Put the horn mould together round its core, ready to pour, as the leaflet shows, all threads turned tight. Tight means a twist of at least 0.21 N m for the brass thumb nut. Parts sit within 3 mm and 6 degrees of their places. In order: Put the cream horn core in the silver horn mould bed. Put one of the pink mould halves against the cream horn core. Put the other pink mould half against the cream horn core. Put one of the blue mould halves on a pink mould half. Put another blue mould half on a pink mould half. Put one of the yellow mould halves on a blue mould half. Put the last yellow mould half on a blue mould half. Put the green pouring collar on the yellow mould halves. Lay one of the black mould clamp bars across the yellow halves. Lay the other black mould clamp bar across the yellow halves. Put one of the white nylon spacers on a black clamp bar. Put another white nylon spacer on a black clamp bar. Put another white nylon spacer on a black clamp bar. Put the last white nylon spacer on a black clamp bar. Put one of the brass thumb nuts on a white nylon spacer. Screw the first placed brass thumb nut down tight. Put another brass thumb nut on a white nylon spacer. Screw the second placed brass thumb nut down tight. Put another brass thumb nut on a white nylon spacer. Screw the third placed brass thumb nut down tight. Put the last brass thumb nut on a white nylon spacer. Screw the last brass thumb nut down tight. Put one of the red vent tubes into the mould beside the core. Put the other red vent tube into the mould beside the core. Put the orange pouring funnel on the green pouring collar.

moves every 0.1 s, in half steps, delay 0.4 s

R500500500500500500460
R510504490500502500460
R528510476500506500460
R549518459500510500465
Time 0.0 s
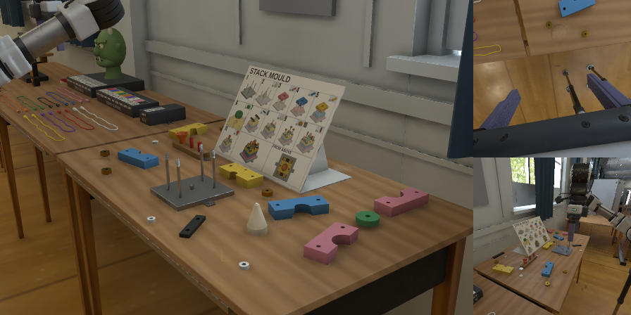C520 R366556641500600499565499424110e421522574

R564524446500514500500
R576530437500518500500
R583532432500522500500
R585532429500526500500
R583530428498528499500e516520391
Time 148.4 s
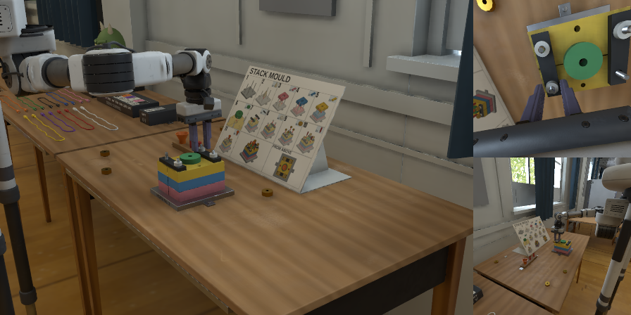C520 R473617593501600499419500442027e437549510

R503500614498490499500
R505502615500488497500
R506500613501486498500
R506502613500486497500
R510504614500484497500
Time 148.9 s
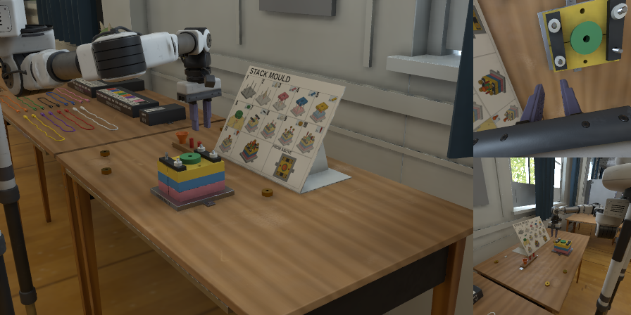C520 R473606607501600499421500438035e448542524

R513506614500484497500
R518510610498484499500e530518609
R523512608500482497500
R527514609500482497500
R531516607500482497500
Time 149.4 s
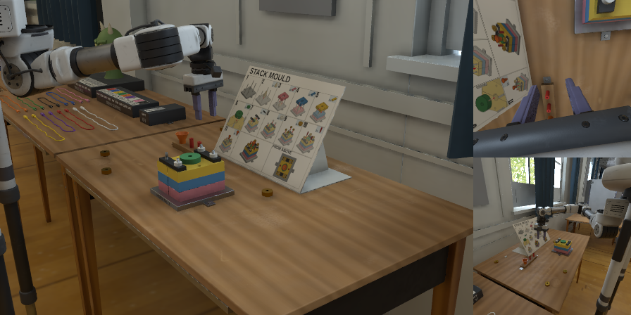C520 R475607637503600498430501428044e461543552

R535520605500484497500
R537524602500484497500
R540528602498484496500
R541530600498484496500
R541538597500486497500
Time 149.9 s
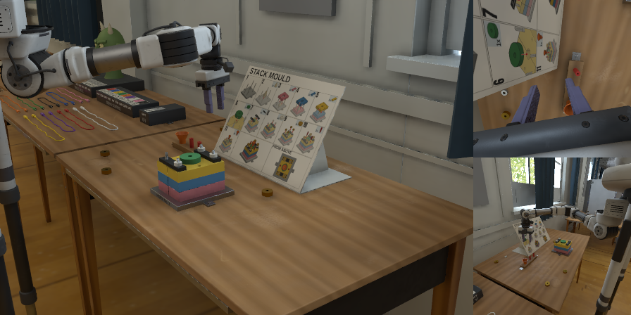C520 R481610664505600497441500419044e464547576

R542546590500488497500
R534552574500490497500
R526554555500492497500
R517548531
R510536513501498498500
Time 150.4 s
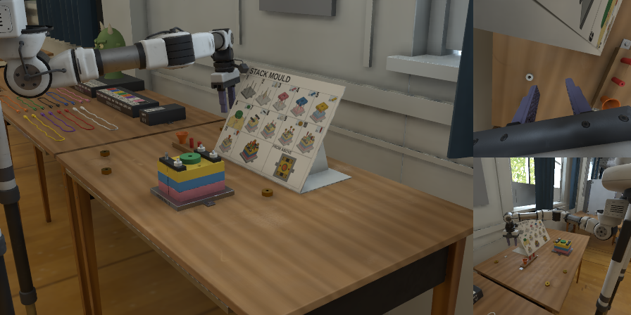C520 R491619693506600496454500411044e456556613

R506520502501498498500
hold
hold
hold
hold
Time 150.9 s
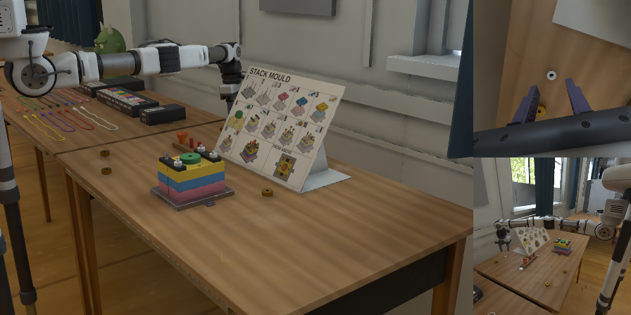C520 R496630704508600496459500409044e447563627

R503520500
R504542498
R501556498
R500552500
R500538500
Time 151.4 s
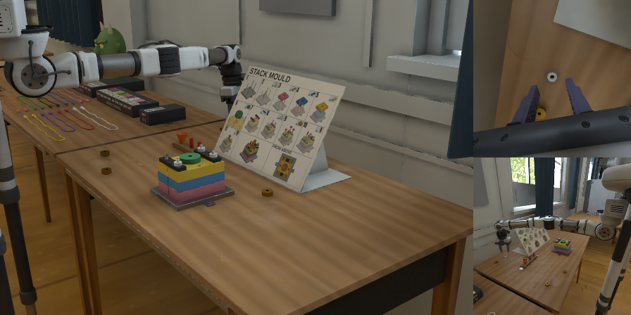C520 R496631704508600497459500409044e448563627

R500522500
hold
hold
R500500500500498500460
R500500500500498500460
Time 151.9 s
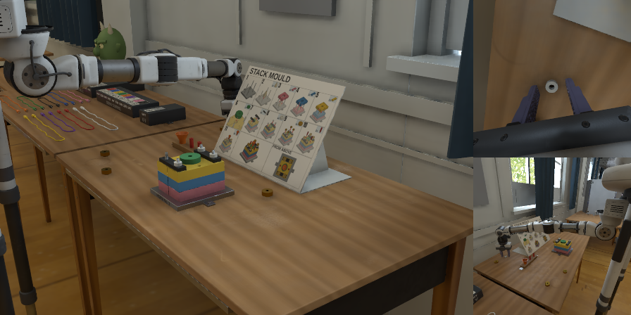C520 R496643703508600496459500409044e445570629

R500500500500500500460
R500500500500500500463
hold
hold
hold
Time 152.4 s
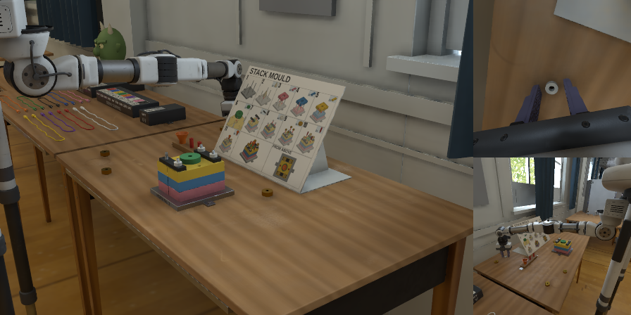C520 R496643703508600496460500408023e445570629

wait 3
R500488500
R498470496
R491444483
R482424464
R471424440
R460434421
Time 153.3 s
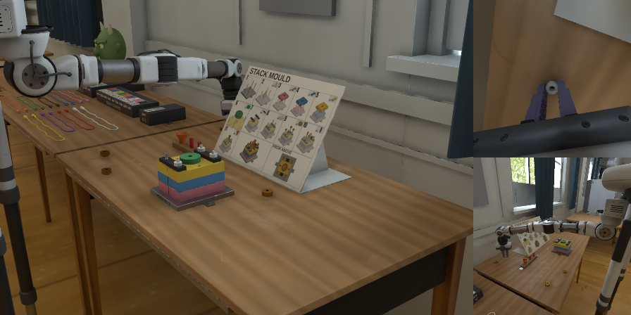C520 R496641703508600497460500408018e447568628

R453448411
R451456407
R449464402
R450468401
R451474399
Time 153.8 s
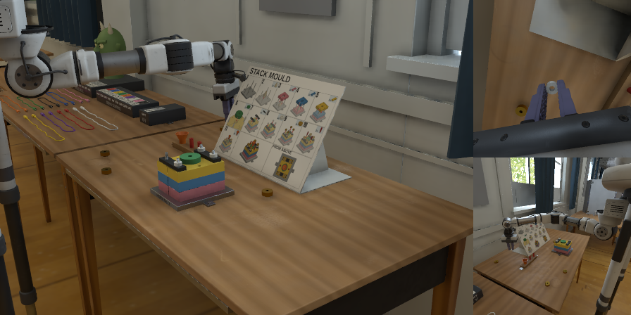C520 R488623687509600497460501408018e460555601

R454478399
R457482396
R461484394
R462484392499502502500
R466486390e475492392
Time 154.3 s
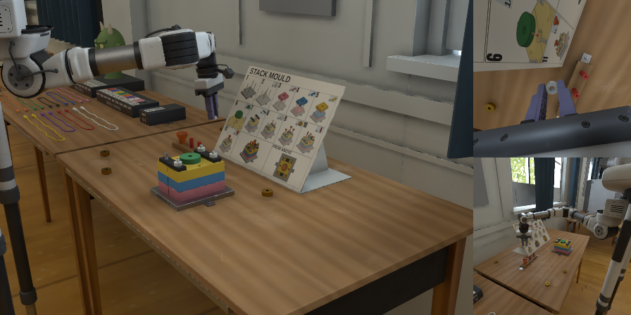C520 R475615661509600497460501408018e464547572

R469490390
R469492390
R470494388
R472494390
R474494389
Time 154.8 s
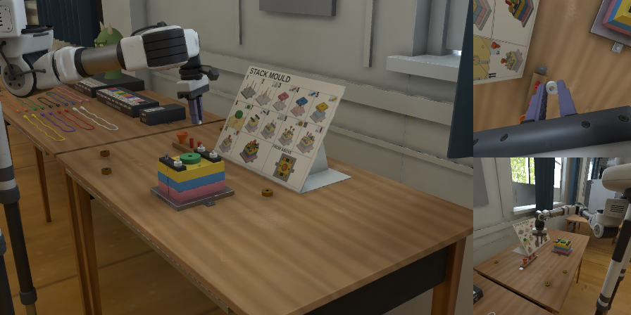C520 R467611635509600497459500409018e460544550

R476496388
R476496388
R476498390
R480498401
R484500417499502502500
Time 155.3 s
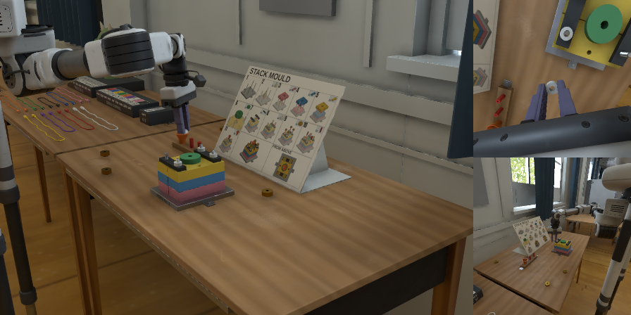C520 R459610603508600497459500409018e441542515

R489500439
R493500460
R496500479
hold
hold
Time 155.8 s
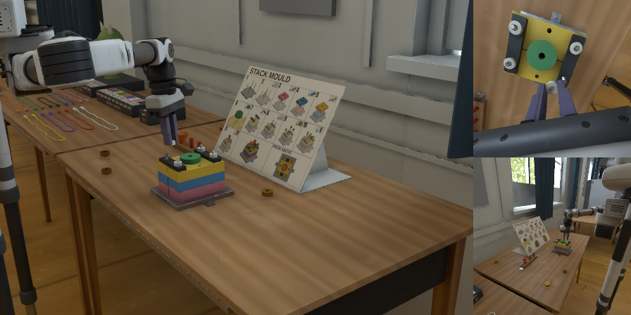C520 R454609579508600497458500409018e418543496

hold
hold
R495506504
R491512505
R491514505
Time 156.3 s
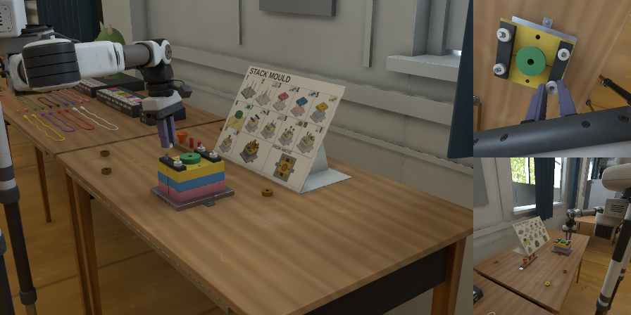C520 R454609576507600496459500409018e415543495

R493512502501500498500
R496510502
R499508502
R500510500
R500512500
R500516500
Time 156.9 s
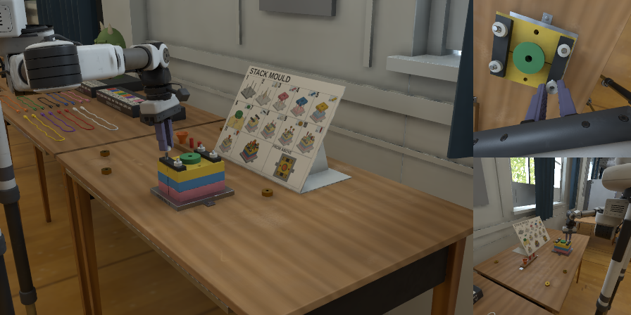C520 R452612577508600497458501409018e416544495

R500520500
R500518500
R500512500
R500506500
hold
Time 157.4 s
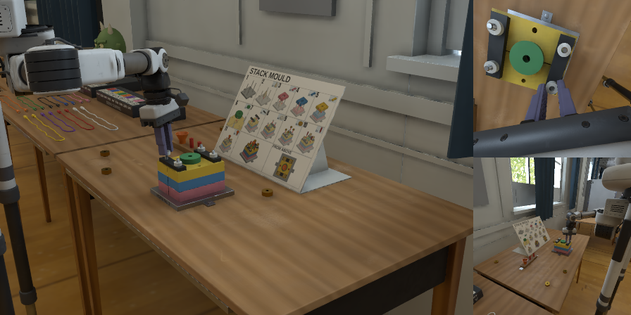C520 R452615578508600497458501409018e416546495

hold
R500502500499500502510
R500502500499500502509
R500502500500500500500
hold
R498492499
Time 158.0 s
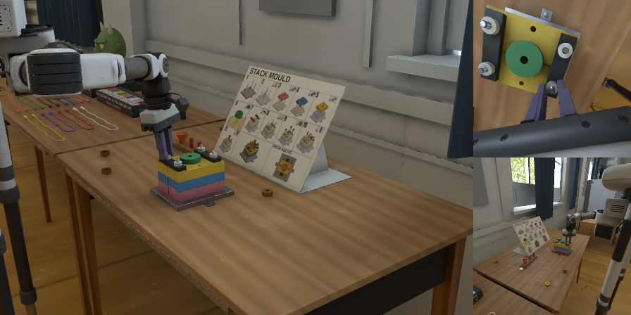C520 R452617578508600497458501409018e417546495

R500480500e495498496
R506460499
R516442495
R539446482500496500524
R570472468502490501500
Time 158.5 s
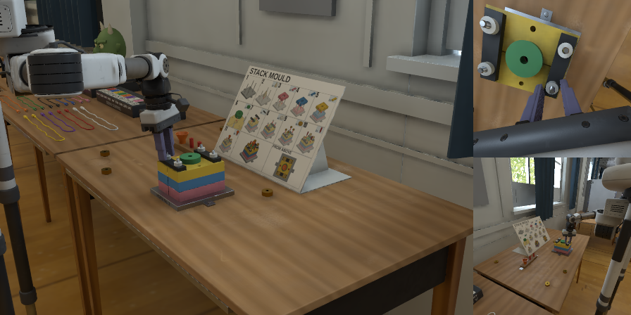C520 R452617578508600497458500409027e417546495

R593496461500488503500
R602506463499486504500
R603514471499484504500
R604524479500482503500
R601536490500482503500
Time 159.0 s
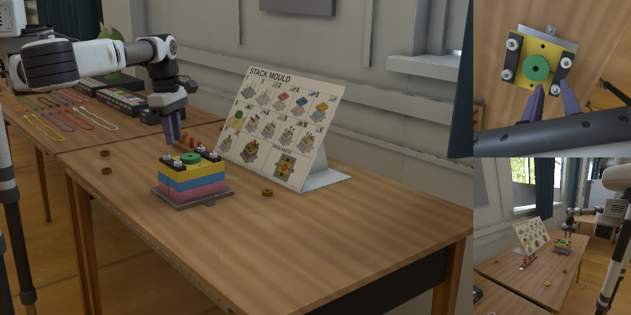C520 R463606573508600498462501407027e416544495

R600544501499482504500
R597552512500482503500
R592558518500482503500
R582560518500484503500
R571556517500488500500
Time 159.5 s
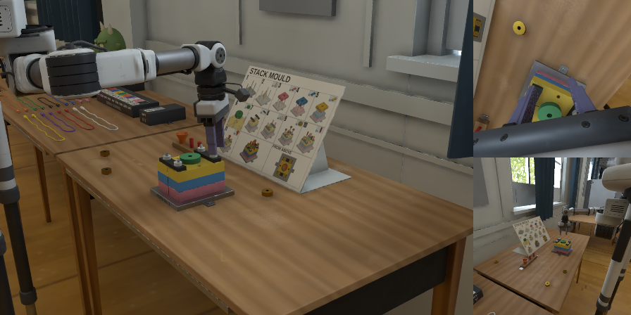C520 R490612568503600499477500403051e429550502

R551548512500492500500
R531536509
R516524505
hold
hold
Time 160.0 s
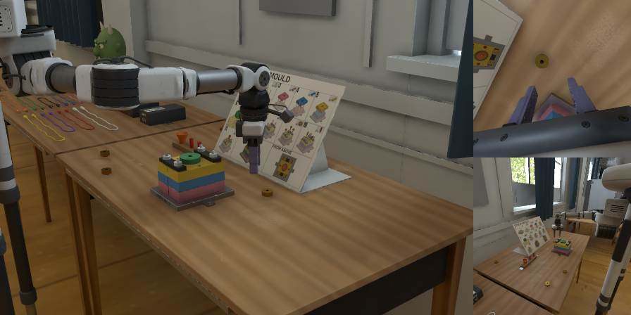C520 R510625571500600500489500401051e441557513

R500500500
hold
R503512502
R505532506
R507546508
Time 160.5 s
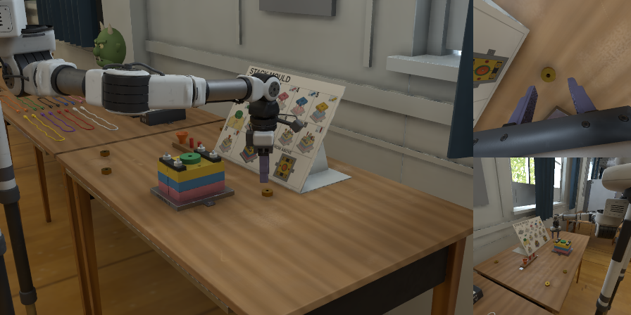C520 R514631573500600500491500400051e444560516

R507548508
R505538504
R502526501
R500514500
hold
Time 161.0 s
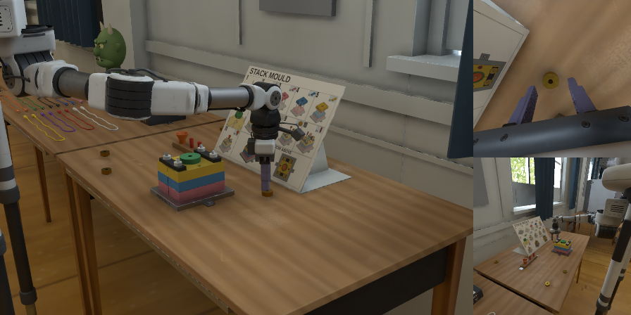C520 R516639574500600500491500400051e446564518

hold
R501498498500498500460
R501500498500498500460
R500500500500500500460
hold
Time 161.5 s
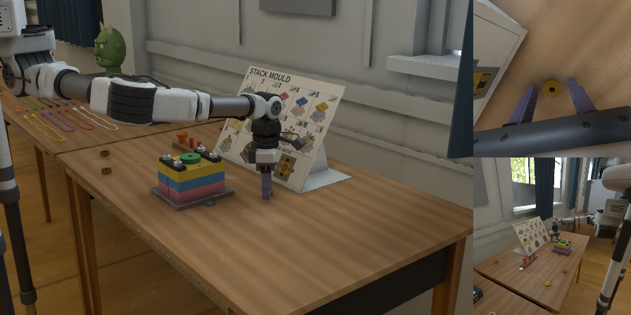C520 R516643574500600500491500400051e446566519

R500500500500500500463
hold
hold
hold
hold
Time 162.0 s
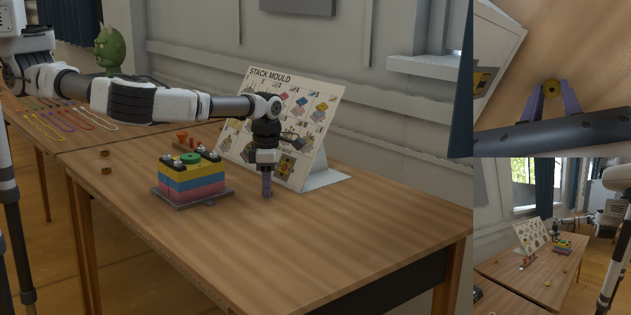C520 R516643574500600500492500400027e446566519

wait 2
R500488500
R496472499500496500500
R478446503500482500500e488480483
R455426509500464500500e479466471
R438418515500446500500
R426420521500434503500
R420422525500430503500
R419426526500430503500
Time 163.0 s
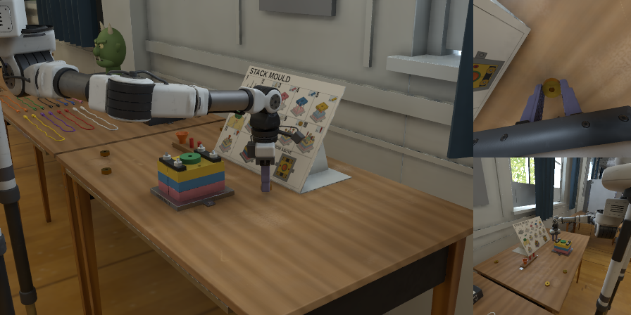C520 R513635574500600500501500400027e443562515

R426436524500440503500
R436450521499454502500
R452472516500472500500
R469488511502484501500
R482498507
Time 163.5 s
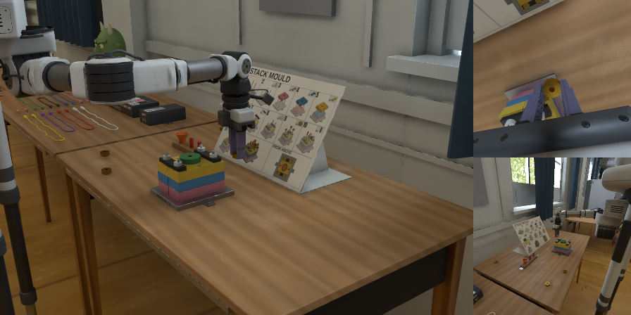C520 R495616579500600500551500414027e437552509

hold
hold
hold
R493506492
R487512487
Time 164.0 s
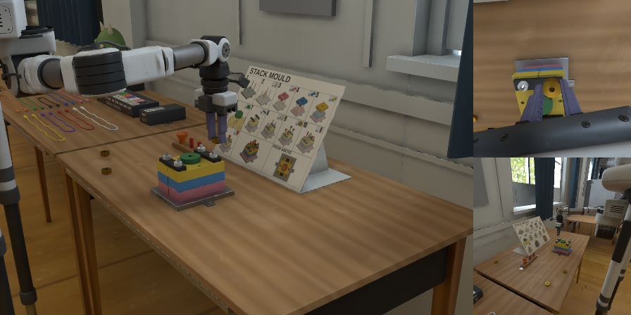C520 R484609582499600501571501429027e434549507

R487514487
R493512492
R498510496
R500508497
R500508500
R500508500
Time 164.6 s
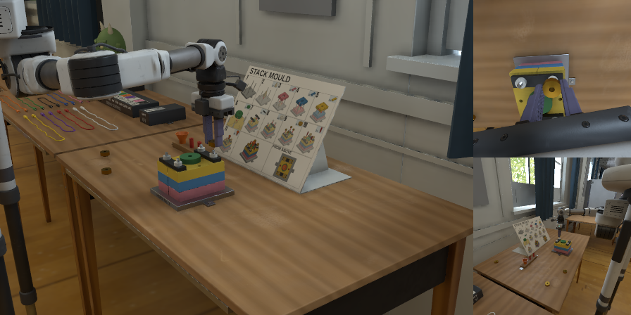C520 R482611580499600501571501429027e432550504

R500506500
R500506500500506500500
R500502500500544500500
R500502500500584500500
R500502500500602500500
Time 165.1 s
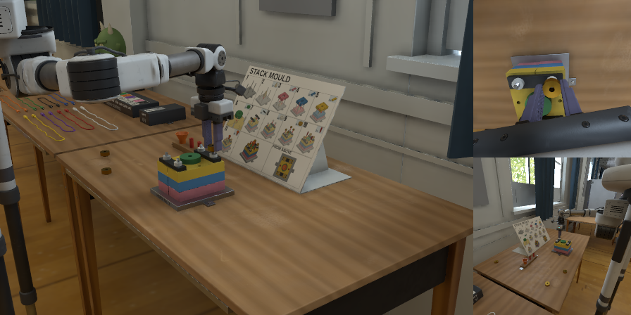C520 R481614580499600501571501429027e432551504

R501502498500606500500
R501502498502606501500e500500500
R501502498502608501500
R501502498502608501500
R501502498502606501500
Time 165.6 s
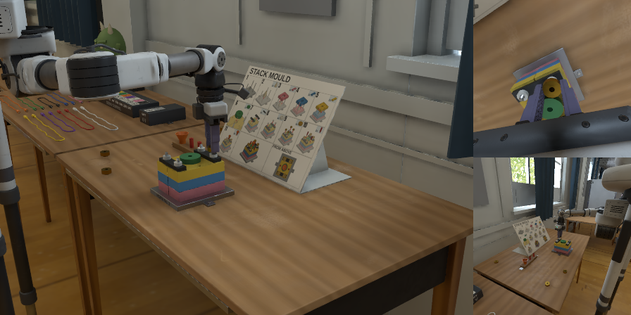C520 R481614580500600501519501402027e432549504

R501502498502606501500
R501502498502608501500
R501502498502608501500
R500502497500608503500
R500502497500606503500
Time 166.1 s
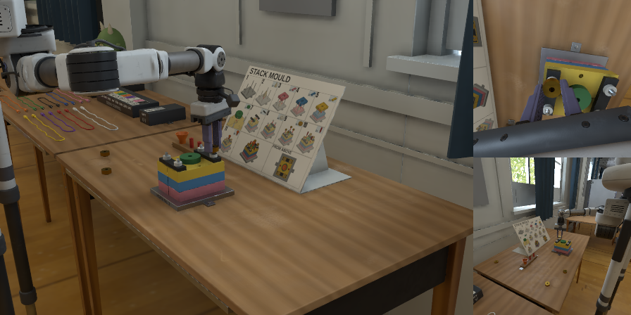C520 R481614580500600501430500429027e432547505

R500502497499606502500
R500502497500608503500
R500502497500608503500
R500502497500608503500
R500502497500606503500
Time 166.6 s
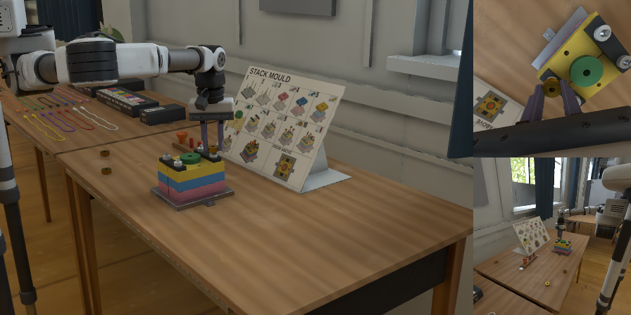C520 R482614581500600501402500518027e431542506

R498502499500606503500
R498502499500606503500
R498502499500608503500
R498502499502608501500e498486503
R498502499502606501500
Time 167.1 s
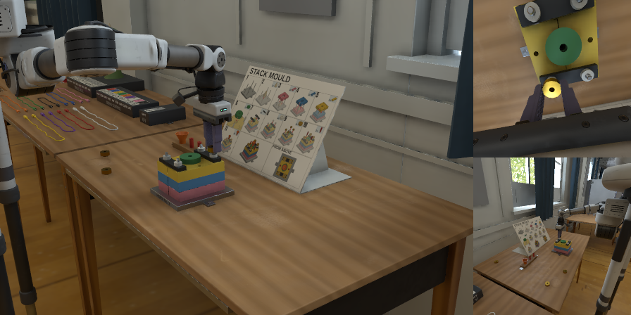C520 R482614580500600501451499587027e431538506

R498502499503606502500
R498502499503608502500e500508497
R500502500502608501500e501514496
R500502500502606501500
R499502502502604501500
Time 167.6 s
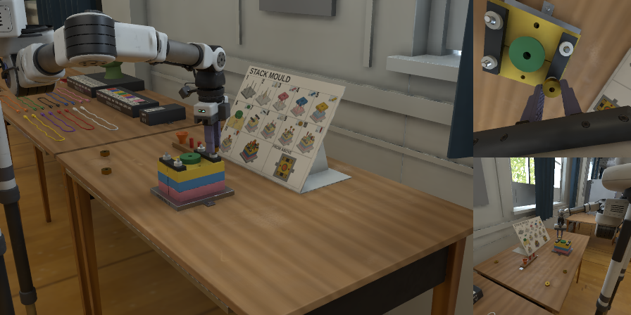C520 R482614580500600500545500589027e431533508

R500502500502592501500
R500502500502574501500
R502500501502544501500
hold
hold
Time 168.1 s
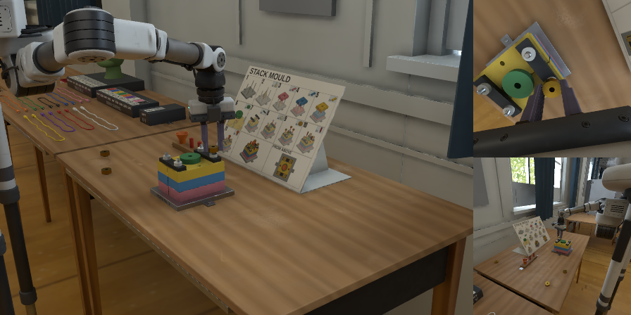C520 R481614580500600500600500505027e430530509

hold
R502502501502500501510
hold
hold
hold
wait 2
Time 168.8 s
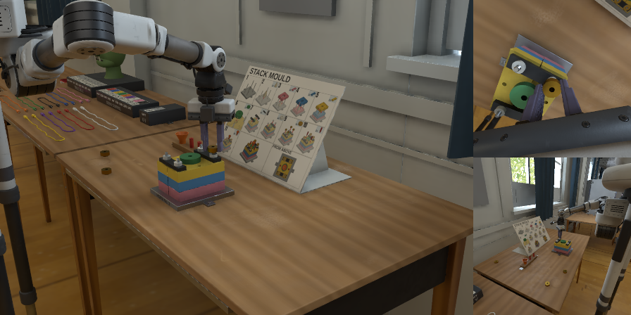C520 R481614580500600501597501477027e430528510

R500498500500474500500
R498498499500430500500
R498500499500398500500e501528488
R500502500498388499500
R500502500498386499500
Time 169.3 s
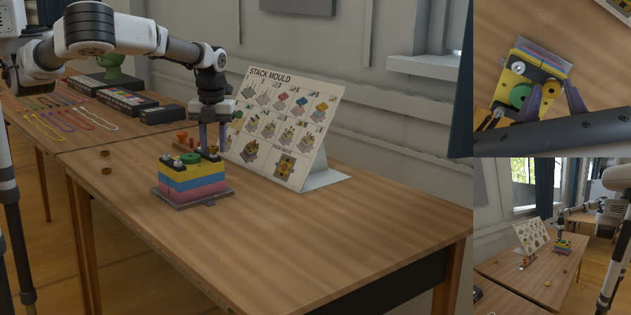C520 R482614580499600501599501484037e431529510

R499500502500386500500
R500500500500386500500
R500500500500386500500
R500500500500386500500
R500500500500386500500
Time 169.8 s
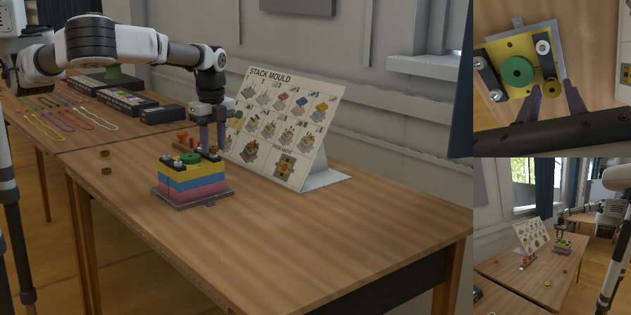C520 R481614580499600500568501574037e431535508

R500500500501386498500e500526493
R500500500500386497500
R500500500498386499500
R500500500500386500500
R500500500500386500500
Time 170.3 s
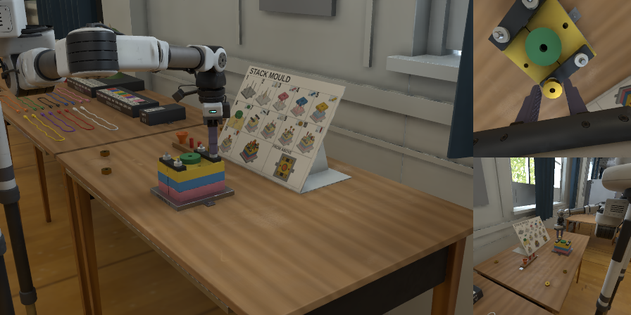C520 R481614580499600500470500596037e432541506

R501502498500386500500
R500500500500386500500
R500500500500386500500
R500500500500386500500
R500500500500386500500
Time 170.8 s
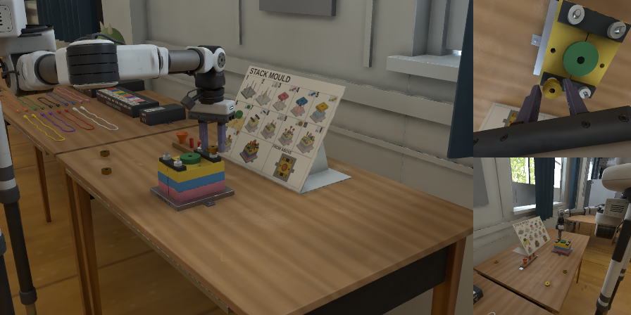C520 R482614580500600500403500522037e432545505

R500500500498386499500
R500500500500386497500e498518496
R500500500500386500500
R500500500500386500500
R500500500500396500463
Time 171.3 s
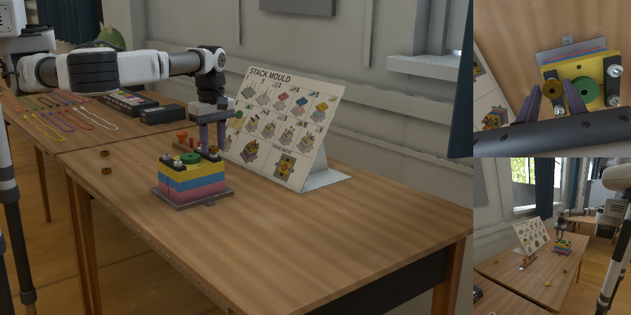C520 R482614580500600500431500427037e432548505

R498500499500412500500
R500500500500440500500
R500502500500472500500
hold
hold
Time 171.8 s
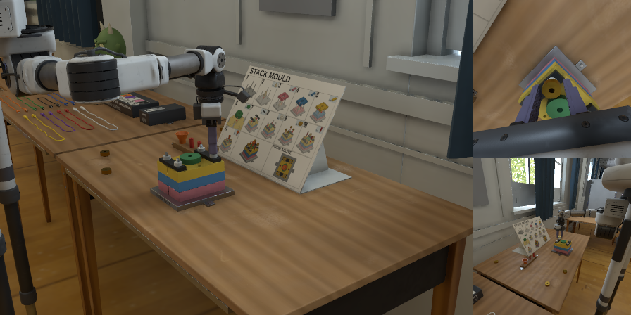C520 R481614580500600501520501402037e431552504

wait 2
R501502498500546500500
R501502498499592502500
R501502498499614502500
R501502498500616503500
R501502498500616503500e498494499
